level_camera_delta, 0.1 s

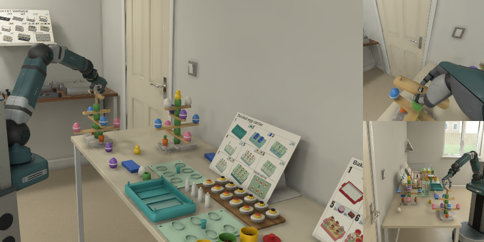R -450 463 2169, -32 85 43, 80 0 60, 15, tips 15 26 124, 15 67 125, 6 44 68. Base. Camera 745, 1 27 96, 100 -3 0

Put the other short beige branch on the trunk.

R500500499511509508485t500503500i501496499m500500500 B500500500
